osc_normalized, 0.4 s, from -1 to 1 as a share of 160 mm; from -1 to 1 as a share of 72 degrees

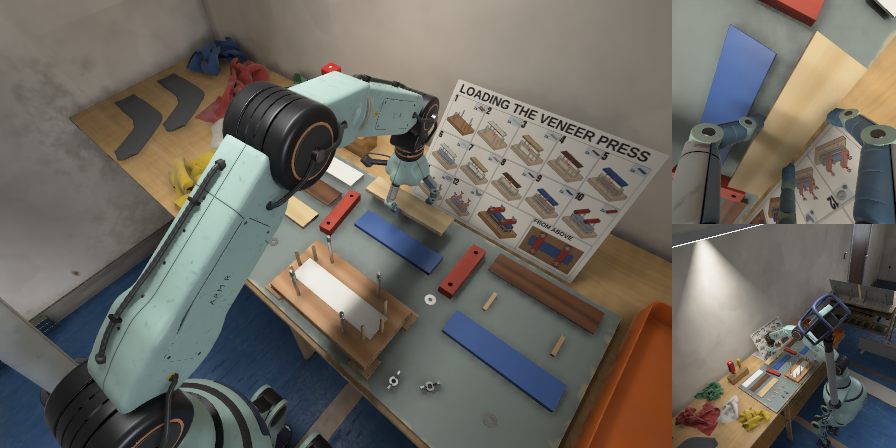R 609 11 73, 1 -1 -100, 100 -5 1, 82, tips 0 -33 146, 46 34 146, -46 34 147. Base. Camera 91 -270 741, 43 43 -79, 64 -76 -7

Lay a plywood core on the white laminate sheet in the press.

[-0.463, -0.011, 0.294, 0.000, 0.000, 0.000, 0.04, 0.000, 0.000, 0.000, 0.000, 0.000, 0.000, 0.000, 0.000, 0.000, 0.000, 0.000, 0.000]
